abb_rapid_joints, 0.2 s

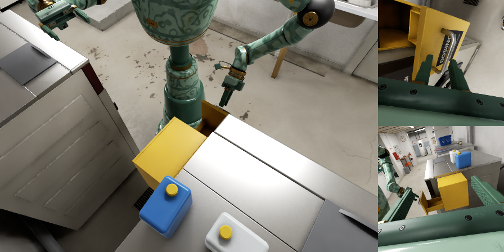R joints 14 25 -7 108 -99 87 -86, 400 -106 1330, 9 99 -7, 100 -9 -1, 110. L joints -15 73 -73 116 -34 -62 -130, 144 360 999, 63 1 -78, -78 -4 -63, 32. Torso joints 628. Camera 680 640 1774, -39 -36 -85, -61 79 -5
T_ROB_R: MoveAbsJ [14.1,25.1,-7.4,107.6,-99.3,87.3,-86.3], vmax, fine, tool0;
T_ROB_R: g_MoveTo 110.0;
T_ROB_L: MoveAbsJ [-15.4,72.7,-73.3,116.2,-34.3,-62.1,-129.8], vmax, fine, tool0;
T_ROB_L: g_MoveTo 31.7;
Set_torso [627.5];

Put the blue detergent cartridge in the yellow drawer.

T_ROB_R: MoveAbsJ [14.1,25.1,-7.4,107.5,-99.3,87.3,-86.3], vmax, fine, tool0;
T_ROB_L: MoveAbsJ [-13.9,79.0,-70.1,124.3,-26.7,-61.6,-126.8], vmax, fine, tool0;
T_ROB_L: g_MoveTo 36.7;
